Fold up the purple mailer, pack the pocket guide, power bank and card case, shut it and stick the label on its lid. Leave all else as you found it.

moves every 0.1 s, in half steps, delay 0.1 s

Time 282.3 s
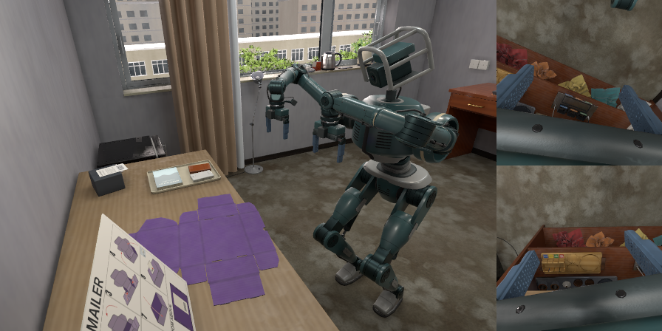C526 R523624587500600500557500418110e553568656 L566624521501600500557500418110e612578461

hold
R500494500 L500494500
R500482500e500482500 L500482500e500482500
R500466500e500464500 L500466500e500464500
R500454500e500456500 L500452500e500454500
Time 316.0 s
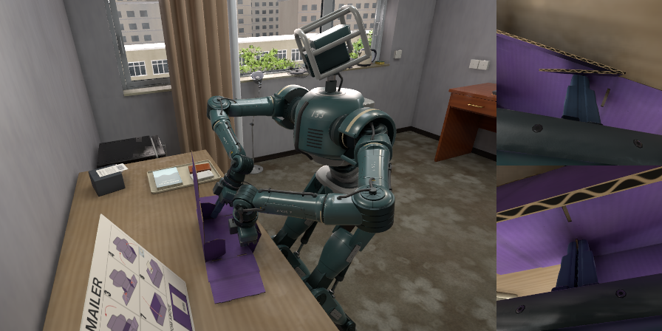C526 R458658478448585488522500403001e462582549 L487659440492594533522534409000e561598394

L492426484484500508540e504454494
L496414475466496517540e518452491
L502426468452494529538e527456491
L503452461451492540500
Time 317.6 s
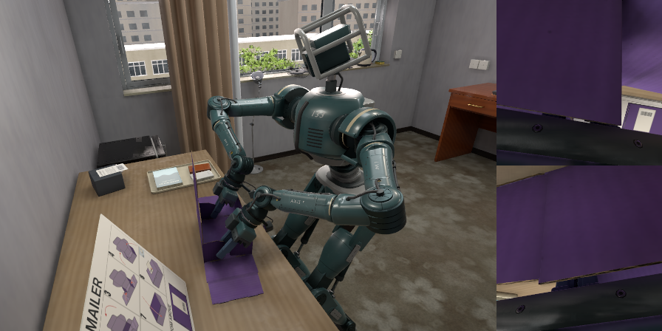C526 R457658478447584488522500402001e462582548 L468656427434574486522500402019e566599393

L495528480
hold
R501536502
hold
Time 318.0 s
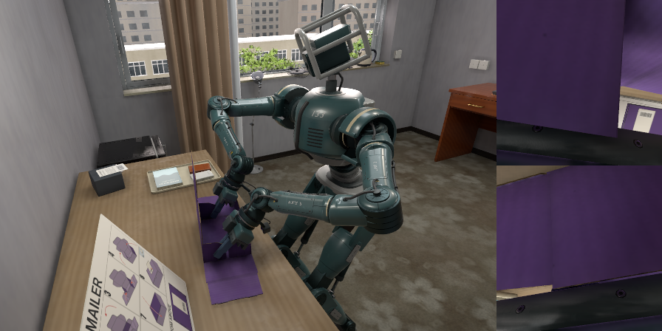C526 R457658478448584488522500403001e462582548 L467657425435574484524500403001e565599394

hold
R501526502501498493523
R501514502
R498500501
R503490505
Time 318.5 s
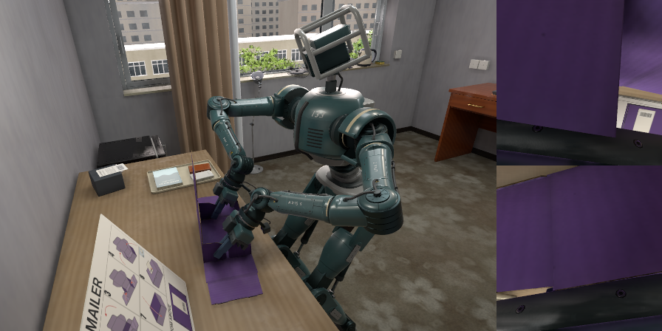C526 R458658477449585487523499403013e462582549 L467657425435574484523500403001e565599393

R533480508e501480502 L496526493
R562478520500500496476e504476498
R546486551496498484500
R514496580494494470500
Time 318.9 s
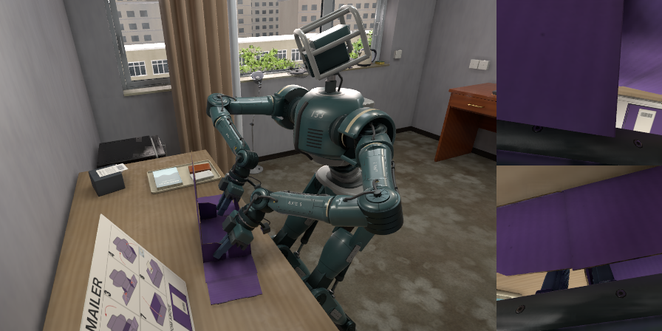C526 R465654480451586487523499403021e462578549 L467657425435574485523500403001e565599393

R491504598492494462500
R494508599490494458500
R529508584489492456500e510512636
R566508561488492459500e516512595
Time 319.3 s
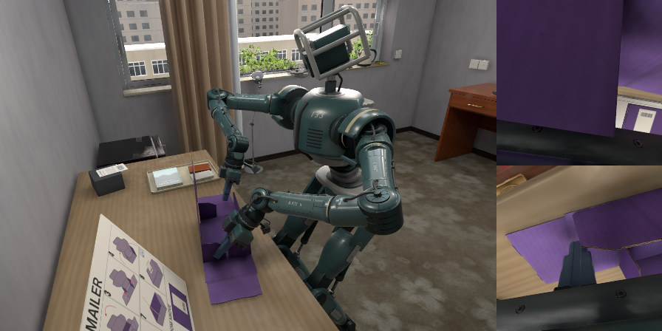C526 R467654500475595480525486404000e459580580 L467657425435574485523500403001e565599393

R587508526488494477500
R588512496488498495500
R562512460487498505500
R533510436487498506500
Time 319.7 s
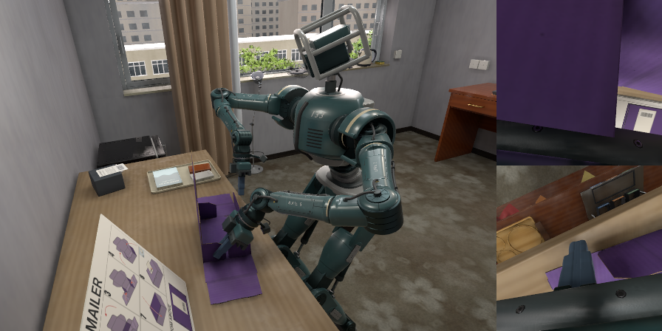C526 R484656507493595469526472408000e460583591 L467657425435574485523500403001e565599393

R513508442491500504500
R498506461495500503500e496506466
R470504481e499492498
R445502494
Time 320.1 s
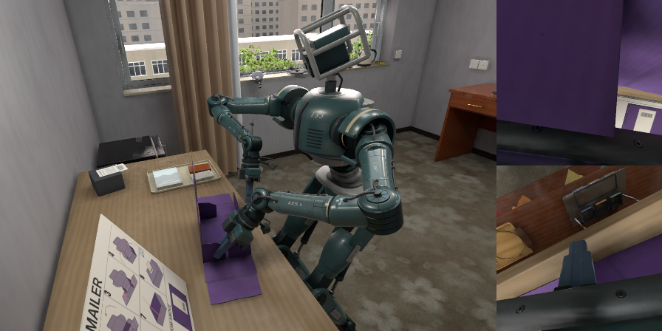C526 R488657496489592463528467410000e458587579 L467657425435574485523500403001e565599393

R436502497500500500500
R434504489
R437502469503500492500
R441502449504500482500
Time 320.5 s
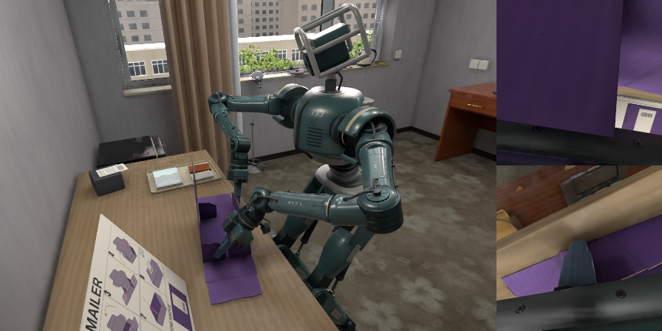C526 R476658495489592462529467410000e459585583 L467657425435574485523500403001e565598394

R459502431506500477500
R482502424506500477500
R513502424504500482500e502508423 Le498510501
R540502428
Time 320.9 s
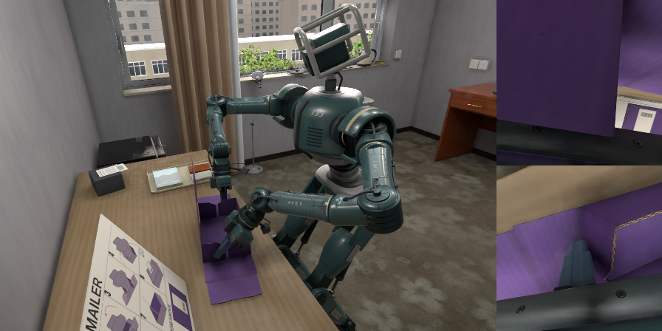C526 R468657482504594467523467409000e458586573 L467657424435574484523500403001e565598394

R549504446499500498500
R540502478
R524502495
hold
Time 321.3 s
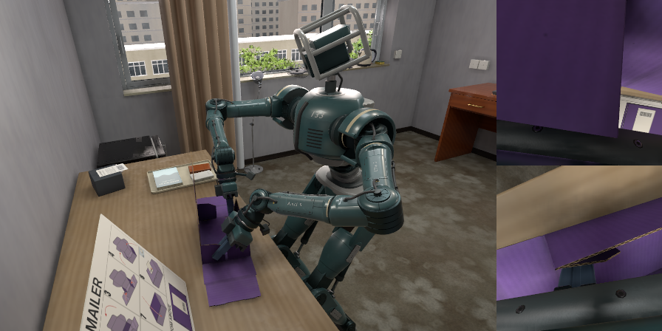C526 R476657472508594467522466408000e459587561 L467657424435574485523500403001e565598393

R500502500
hold
R495502503
R469498522
R442494545
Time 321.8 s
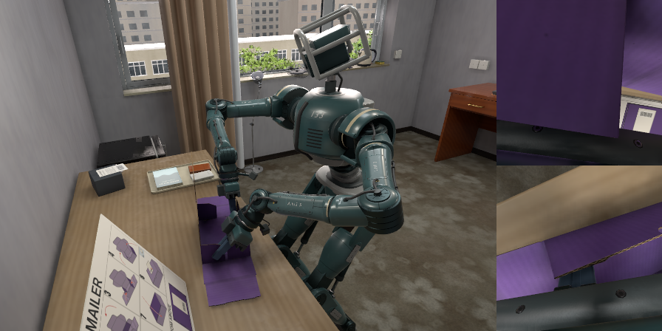C526 R477657472508594467522466409000e459587561 L467657424435574485522500403001e565598393

R441490574508500503500e497482564
R452488596518500504500e500470567
R454486608528500506500e503468563
R449488613533500508500e506470551
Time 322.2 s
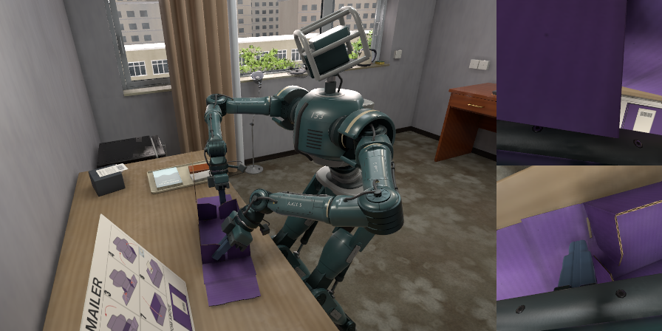C526 R466655487506596473522472407000e458583575 L467657424435574485522500403001e565599393

R446494615536500509500e508468547
R446500610536500509500
R455514588530500507500
R467530559521500505500
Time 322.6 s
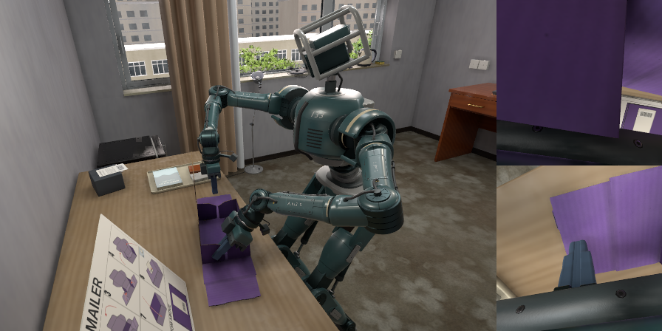C526 R456653512501600497523497403000e460577586 L467657424435574485523500403001e565598393

R481534530513500503500
R494530510
R497524499
R499518498
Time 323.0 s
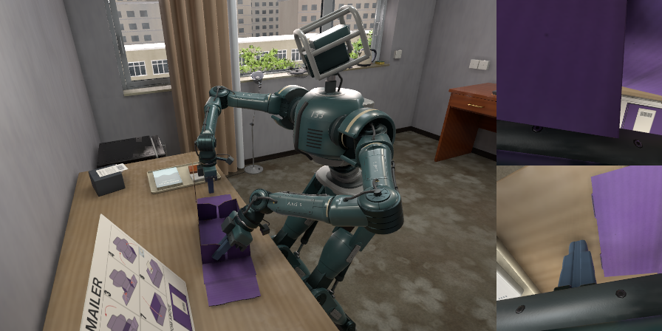C526 R452659520498600507523507403000e460579587 L467657424435574485523500403001e565598393

R499510498
hold
hold
R504508478
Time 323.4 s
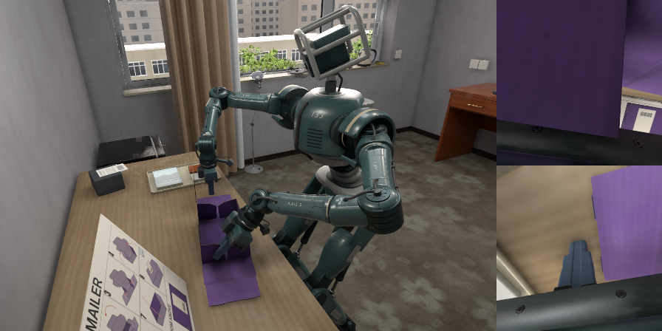C526 R452660520498600507523507403000e460580587 L467657424435574485523500403001e565598393

R512506461
R511504463
R504502482
hold
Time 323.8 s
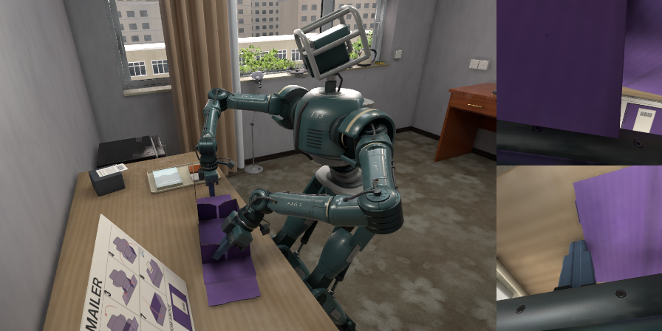C526 R453660516498600509523509403000e459580582 L467657424435574485523500403001e565598393

hold
R500502491
R498500492
R500494491495500498500
R499482489490500498500e503490514
R502468481482500496500e505486522
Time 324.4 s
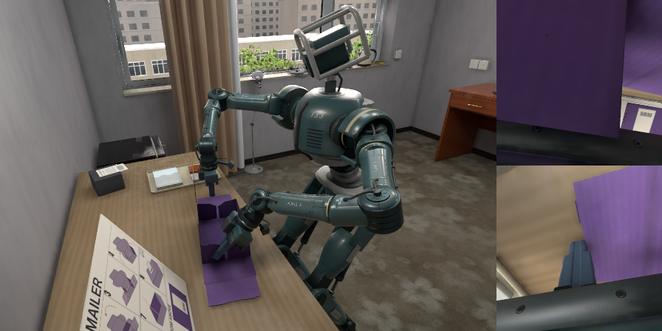C526 R453660516498600508523508403000e459580582 L467657424435574485523500403001e565598393

R504458473474500493500e507488537
R506458463467498492500
R508462458464498491540
R507470461472500494540
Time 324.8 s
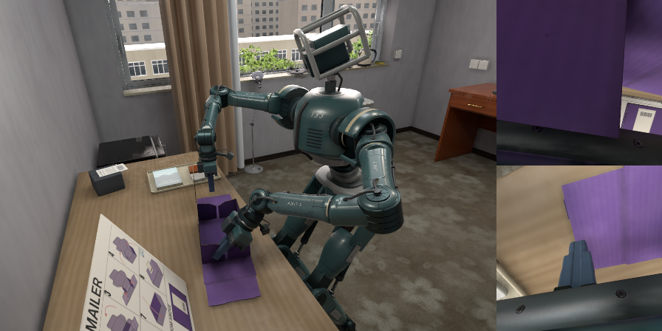C526 R454652512502600491523491403000e460578589 L467657424435574485523500403001e565598393

R507482456479500495540
R503500456484500495537
R494518465487500496500
R492532484500500500500
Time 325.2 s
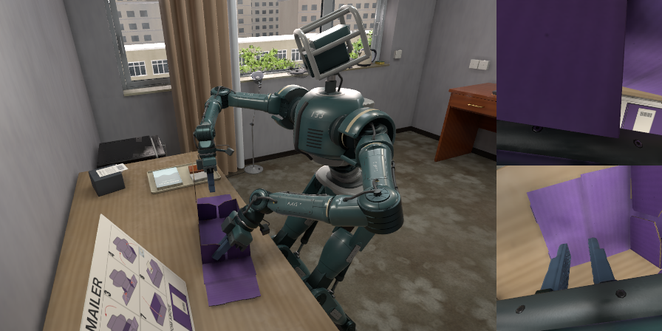C526 R455648503506596474523473406029e461580590 L467657424435574485523500403001e565598393

R496540500513500503500
R496540511523500506500
R495538516531500509500e494488447
R494534514534500510500
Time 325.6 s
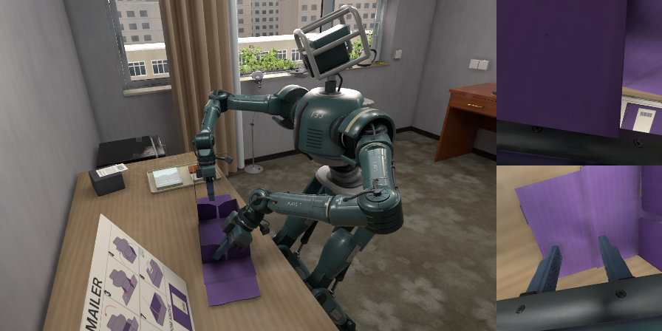C526 R454655502505598481523480405048e459583585 L467657424435574485523500403001e565598393

R494530510530500507500
R498518496518502504500
R503512487
R502512486
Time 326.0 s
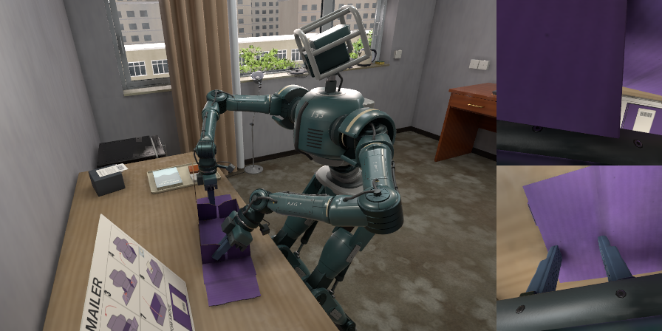C526 R454660504499600502523502403047e458581574 L467657424435574485523500403001e565598393

R503508487
R503492487492500497500
R503474487484500495500
R500464487474500493500
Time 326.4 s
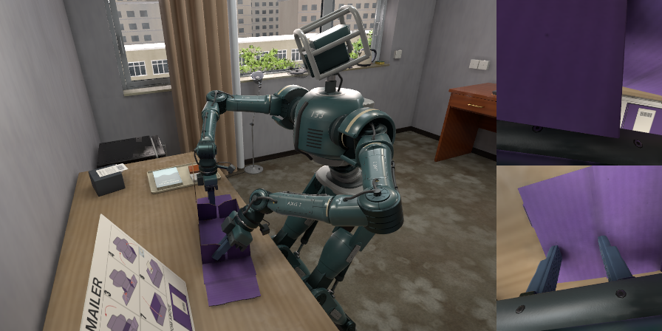C526 R454659502500600500523500403048e458581573 L467657424435574485523500403001e565598393

R503466483462500490500
R504474478453500488500e508516574
R504480476453500488500
R502488481470500493500
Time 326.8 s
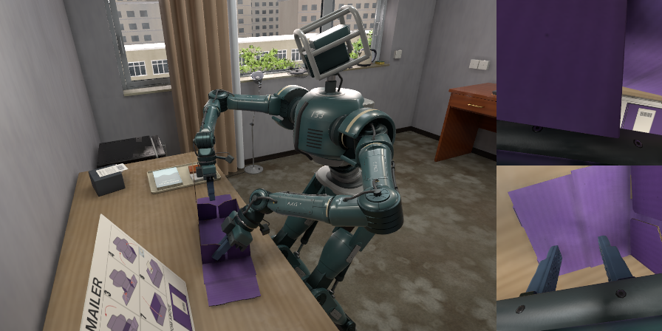C526 R455652499506596473522473406048e459582586 L467657424435574485523500403001e565599393

R499496494489500496500
hold
hold
R499504498
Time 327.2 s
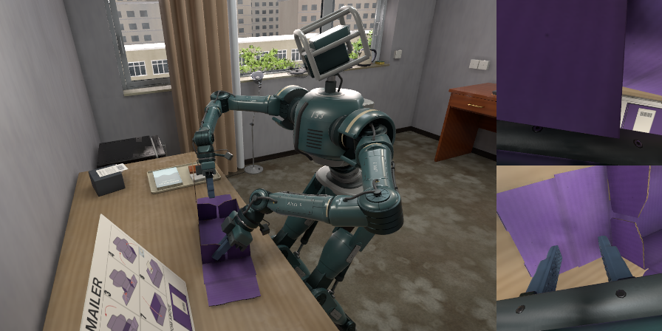C526 R455650497509591460521459411048e460585591 L467657424435574485523500403001e565599393

hold
R496506527515500504460
R487512576546500511460
R480516602562500516460e500456487
R481522599559500515465e499462480
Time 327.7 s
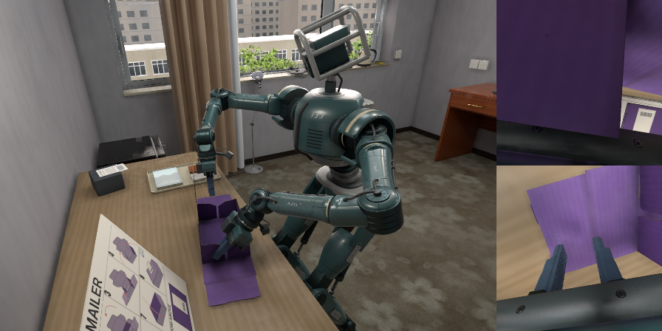C526 R454652507504598481523480405030e460582591 L467657424435574485523500403001e565599393

R485530572544500511500e497486481
R492540533522500504500e495508482
R497540508
R500530500
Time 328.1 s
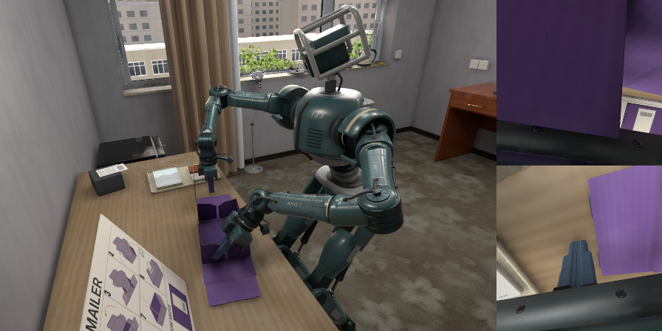C526 R452658520498600507523507403000e460579587 L467657424435574485523500403001e565598393

R500518500
hold
hold
R504508480
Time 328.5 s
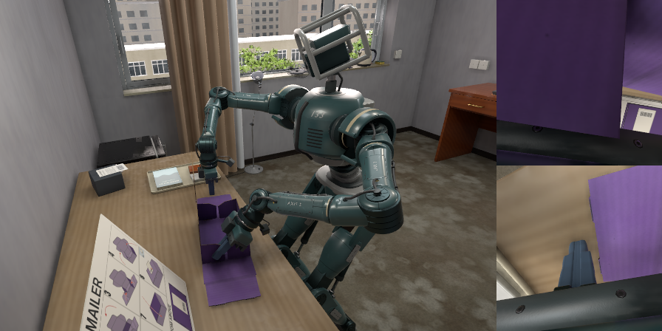C526 R452660520498600507523507403000e460580586 L467657424435574485523500403001e565598393

R507506465
R507504465
R503502483
hold
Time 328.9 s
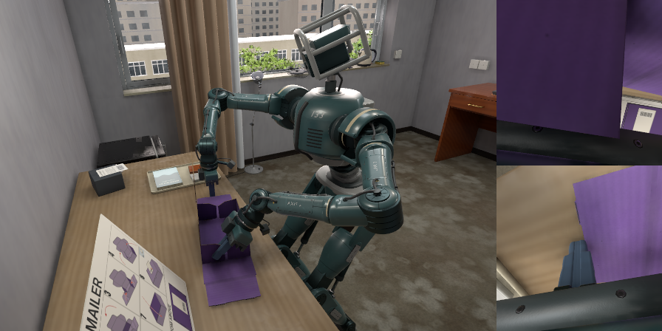C526 R453660516498600508522509403000e459580582 L467657424435574485523500403001e565598393

hold
R499494489495500498500
R499482489490500498500
R502466481482498496500
R504458473474498493500
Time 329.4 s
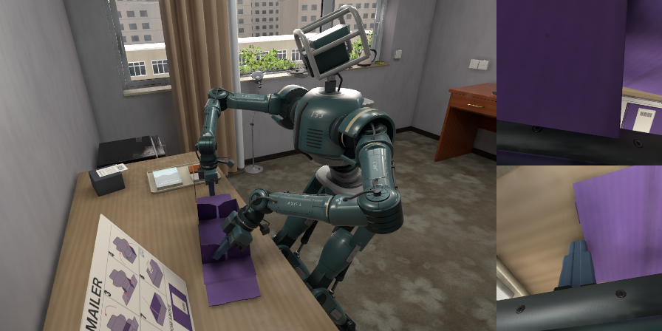C526 R453659516499600506522506403000e459580583 L467657424435574485523500403001e565598393

R506458463467500492500
R509462455462500492540
R508472458472500494540e505498518
R507482456479500495540
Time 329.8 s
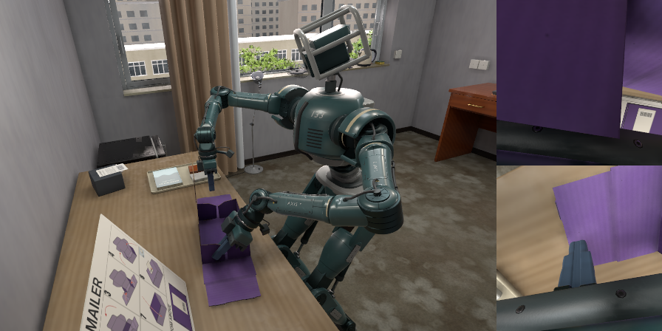C526 R454650510503599484523484404000e461580591 L467657424435574485523500403001e565598393

R501498457484500495540
R494518465487500496500
R492532484498500501500
R494540501513500503500
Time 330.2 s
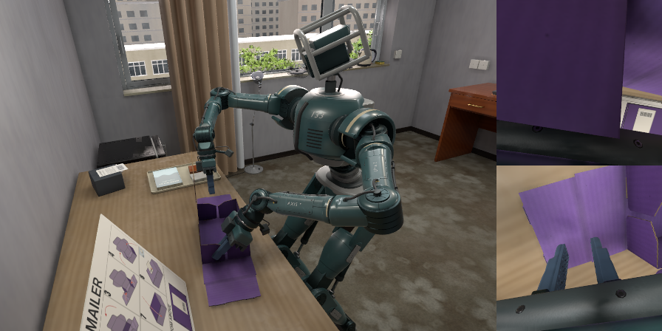C526 R455649501507596472522471407034e460582590 L467657424435574485523500403001e565598393

R495542512525500505500
R495538516533500508500
R496532513533500508500
R496528509529500508500
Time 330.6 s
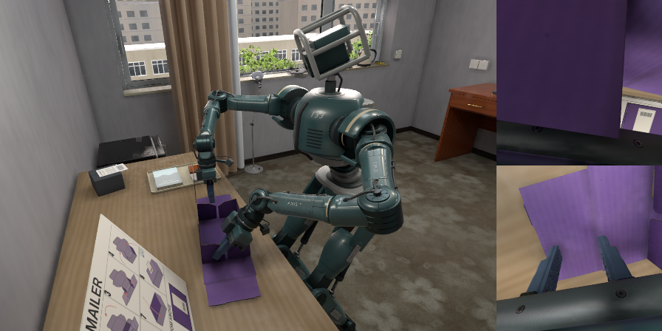C526 R454657503503599488523487403047e459582582 L467657424435574485523500403001e565598393

R498520496518500504500
R502512486e500494473
R502512486e500498482
R503508487
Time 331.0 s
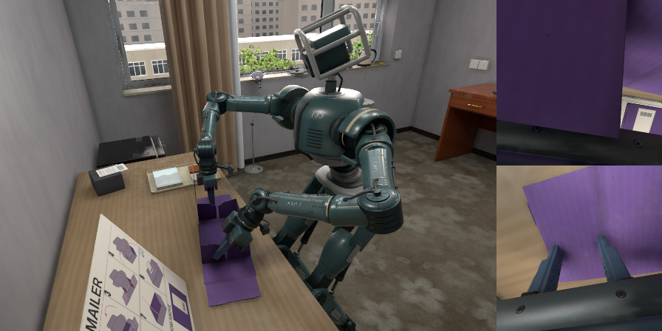C526 R454660504499600502523502403045e458581573 L467657424435574485523500403001e565598393

R501492488493500499500
R501474488485500496500
R500464487472500494500
R503466483461500488500
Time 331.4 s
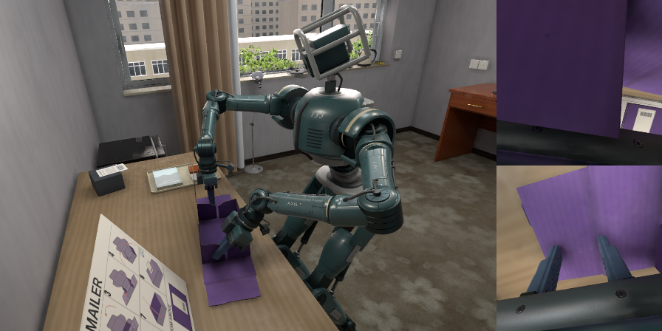C526 R454657502500600497523497403047e458580575 L467657424435574485523500403001e565598393

R506474477453500486500
R505480475453500488500
R503488483471500492500
R499496494489500496500
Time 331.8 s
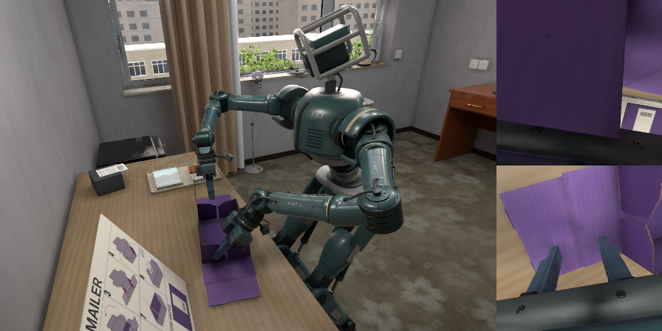C526 R455651497508593465521464409047e460585589 L467657424435574485523500403001e565598393

hold
hold
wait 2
R499504498
hold
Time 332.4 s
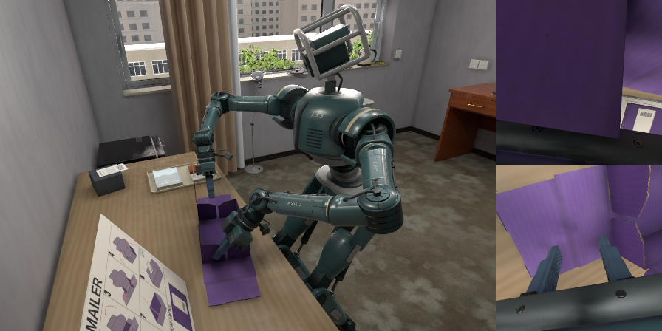C526 R455650497509591460521459411047e460586591 L467657424435574485523500403001e565598393

R500504500
hold
hold
hold
R491508549530500507460e500472496
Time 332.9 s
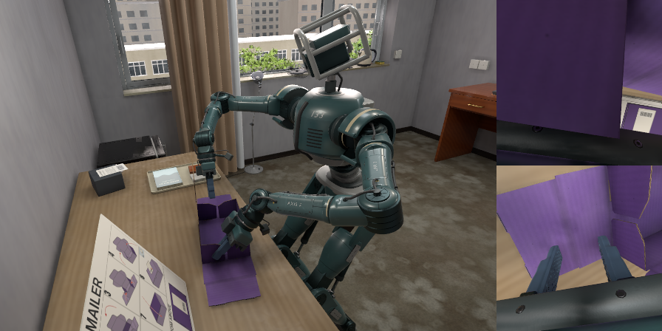C526 R456650497509591460521459411047e460586591 L467657424435574485523500403001e565598393

R482514598559500515460e500450487
R480518606564500517460
R481526592554500513465
R489536553533500508500
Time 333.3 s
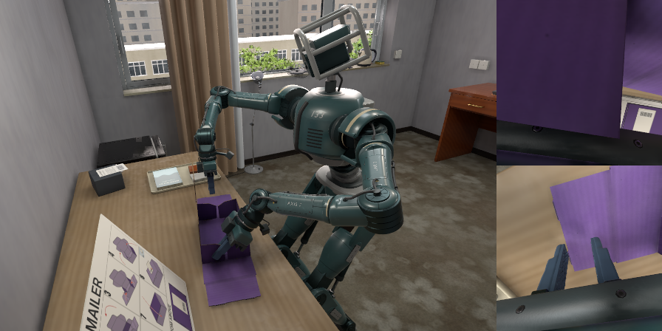C526 R453653513502600492523492403026e460579589 L467657424435574485523500403001e565598393

R496540518
R498534501
R497524499
R499512498
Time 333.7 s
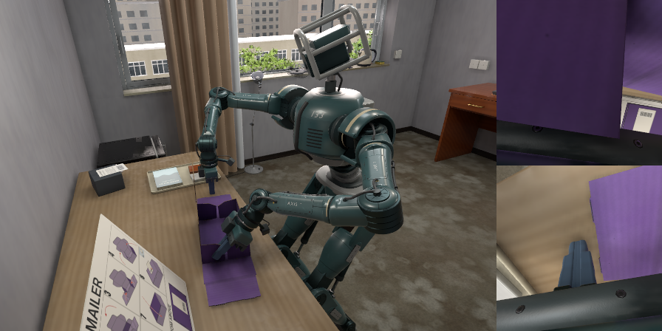C526 R452660520498600507523507403000e460581587 L467657424435574485523500403001e565598393

hold
hold
R501512488
R504512478
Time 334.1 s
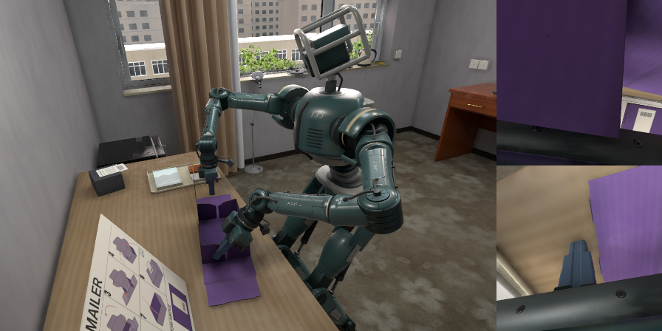C526 R452660520498600507523507403000e460581587 L467657424435574485523500403001e565598393

R506512468
R507512465
R506512472
hold
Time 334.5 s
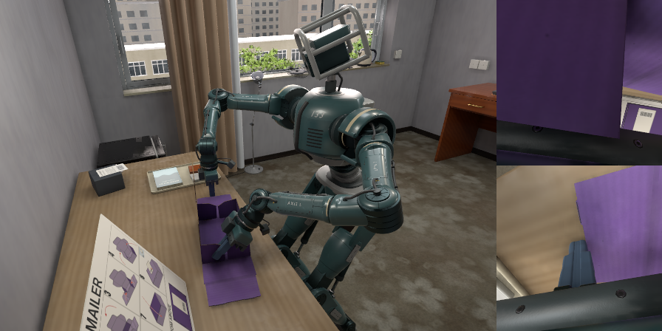C526 R453660516498600508523509403000e459581582 L467657424435574485523500403001e565598393

hold
R501510488
R501510493e501498506
R499504494
R499496494
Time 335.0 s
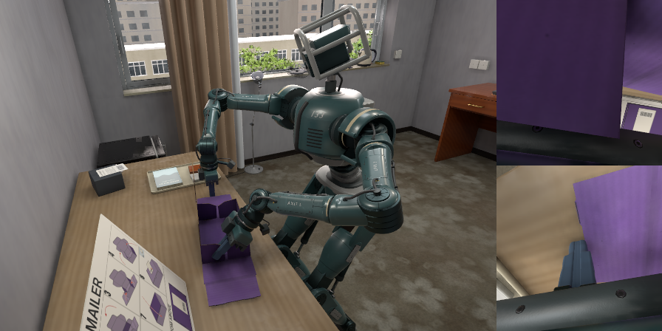C526 R453660516498600508522508403000e459581582 L467657424435574485523500403001e565598393

R501488493495500498500
R500480491490500498500
R501478488485500496500
R501480488482500496500
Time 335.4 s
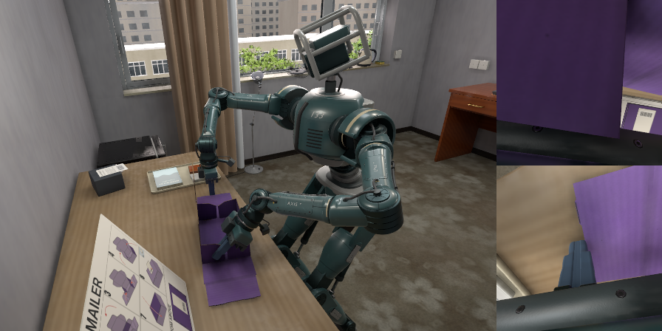C526 R453658516499600505522505403000e459580584 L467657424435574485523500403001e565599393

R499488489487498497500
R500496491
R499500494497500499500
hold
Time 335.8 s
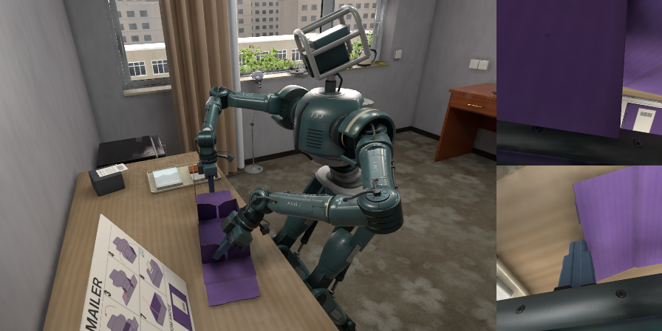C526 R453655515500600498523498403000e460580588 L467657424435574485523500403001e565598393

R499500494495500498500
R501494488482500496500
R502486486470500493500
R504482480464498491500
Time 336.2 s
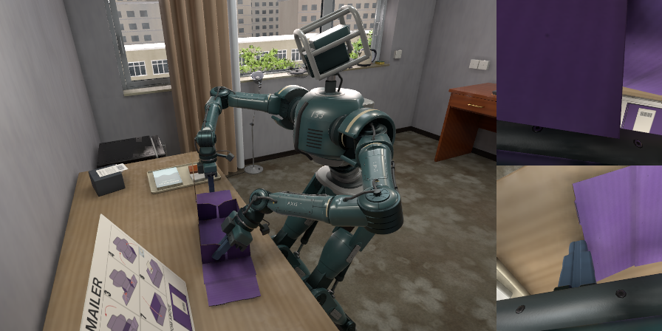C526 R453655515502600493522492403000e461580591 L467657424435574485523500403001e565598393

R504482478463498489500
R504484473464498491500
R507486470467500492500e512514532
R507488465474500493500e506508517
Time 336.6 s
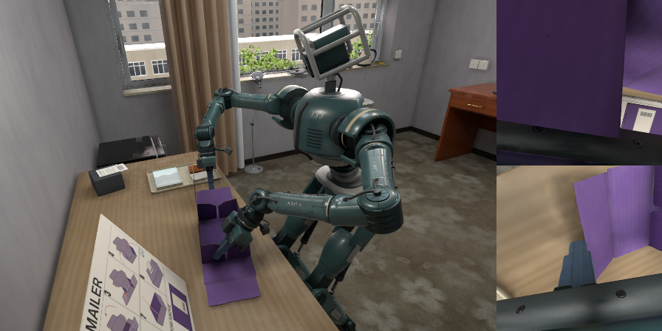C526 R454650513508594468522467408000e464584602 L467657424435574485523500403001e565598393

R508494467482500496500e500510500
R504502478489500496500e499510498
hold
hold
